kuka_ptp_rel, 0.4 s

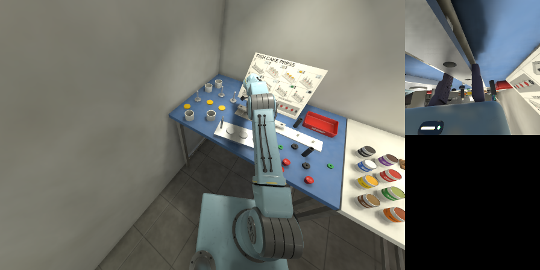R joints -5 68 -13 44 -39 97 91, 723 -69 29, -22 -37 -90, 87 -49 -1, 36. Torso joints 507. Camera 14 194 637, 61 8 -79, 13 -99 0

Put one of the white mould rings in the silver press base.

PTP_REL {A1 -0.14, A2 -1.31, A3 -0.64, A4 -0.80, A5 -0.73, A6 2.63, A7 -2.05}
GRIP(25.9)
